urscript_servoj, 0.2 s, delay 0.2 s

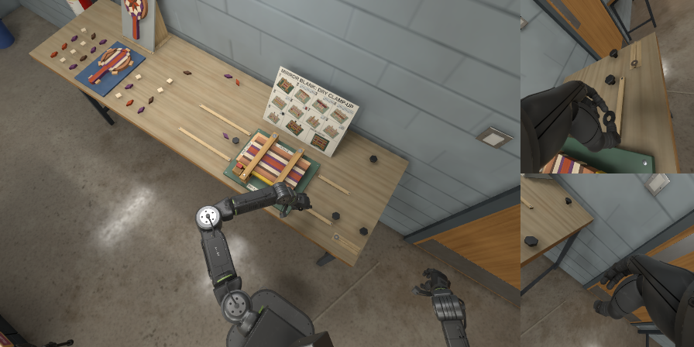R joints 88 69 -73 114 70 -78 46, 523 -289 231, -1 0 -100, 100 0 -1, 27, tips 12 20 104, 20 59 105, 5 59 105, -8 34 56, -18 33 50. L joints 83 61 -90 98 99 -49 -22, 541 226 99, 1 0 -100, -59 81 -1, 10, tips 15 -23 91, 15 -55 92, 5 -37 57, -8 -35 51, -18 -34 46. Torso joints 731. Base. Camera 137 158 1355, 32 23 -92, 57 -82 0
servoj([1.5444, 1.1961, -1.2788, 1.9920, 1.2175, -1.3636, 0.7977]) # right
rq_move(170) # right
set_thumb([0.012, 0.020, 0.104]) # right
set_index([0.020, 0.059, 0.105]) # right
set_middle([0.005, 0.059, 0.105]) # right
set_ring([-0.008, 0.034, 0.056]) # right
set_little([-0.018, 0.033, 0.050]) # right
servoj([1.4407, 1.0661, -1.5698, 1.7135, 1.7238, -0.8470, -0.3918]) # left
rq_move(223) # left
set_thumb([0.015, -0.023, 0.091]) # left
set_index([0.015, -0.055, 0.092]) # left
set_middle([0.005, -0.037, 0.057]) # left
set_ring([-0.008, -0.035, 0.051]) # left
set_little([-0.018, -0.034, 0.046]) # left
set_torso([0.731])
set_base([0.000, 0.000, 0.0000])

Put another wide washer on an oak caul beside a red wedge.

servoj([1.5445, 1.1951, -1.2792, 1.9916, 1.2163, -1.3644, 0.7980]) # right
rq_move(171) # right
set_thumb([0.013, 0.020, 0.104]) # right
servoj([1.4405, 1.2673, -1.5279, 1.6861, 1.7018, -0.8650, -0.3002]) # left
rq_move(255) # left
set_thumb([0.015, -0.026, 0.089]) # left
set_index([0.015, -0.051, 0.091]) # left
set_middle([0.005, -0.037, 0.058]) # left
set_little([-0.017, -0.034, 0.046]) # left
set_base([0.000, 0.000, -0.0002])
